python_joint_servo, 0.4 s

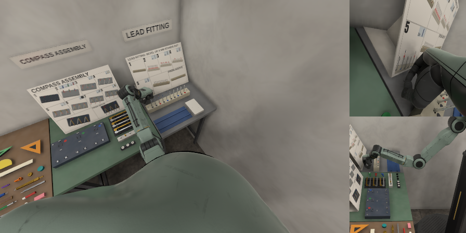R joints -43 32 78 -35 -85 51, 651 372 816, 9 -5 -99, 97 -24 10, 0, tips 22 47 129, 25 63 130, 8 53 78, -13 51 69. Torso joints 563. Base. Head 14 56. Camera 99 18 1531, 54 14 -83, 25 -97 0
arm.servo_j([-0.745, 0.557, 1.360, -0.619, -1.487, 0.899])
arm.gripper.move(0.000)
arm.move_thumb(0.022, 0.047, 0.129)
arm.move_index(0.025, 0.063, 0.130)
arm.move_middle(0.008, 0.053, 0.078)
arm.move_ring(-0.013, 0.051, 0.069)
torso.move(0.563)
base.move(0.000, 0.000, 0.000)
head.move(0.250, 0.980)

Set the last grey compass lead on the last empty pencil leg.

arm.servo_j([-0.733, 0.533, 1.398, -0.587, -1.451, 0.810])
arm.move_thumb(0.022, 0.051, 0.127)
arm.move_index(0.025, 0.060, 0.129)
